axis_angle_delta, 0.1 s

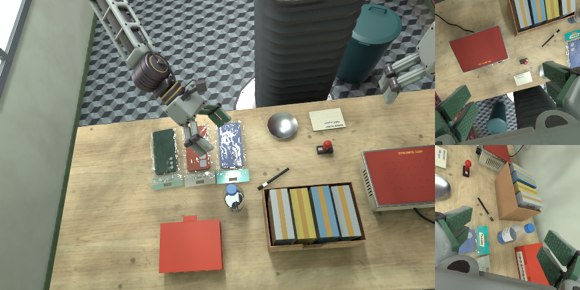R 550 -324 213, 54 60 -59, 84 -37 39, 112. L 584 85 396, 0 0 -100, 0 -100 0, 112. Camera 896 -257 897, -43 -9 -90, 5 99 -12

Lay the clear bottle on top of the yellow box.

right position: 1.0 -0.1 -1.1; rotation: 0.50 0.13 -0.86 7.0
left rotation: -0.77 -0.64 -0.01 0.1
